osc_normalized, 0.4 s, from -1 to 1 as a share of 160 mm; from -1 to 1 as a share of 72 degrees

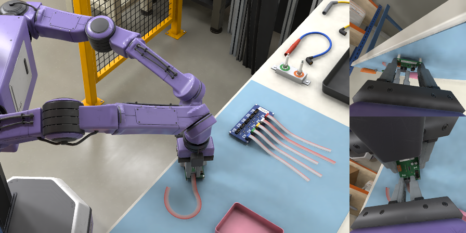R 632 -221 35, 0 0 -100, 99 12 0, 16. L 635 -176 21, 8 -70 -71, 99 11 0, 54. Camera 541 -1094 1195, 2 68 -73, 100 0 4

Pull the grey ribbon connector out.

[0.002, -0.001, 0.006, 0.000, 0.000, 0.000, 1.00, -0.001, -0.002, -0.063, 0.000, 0.000, 0.000, 0.07]
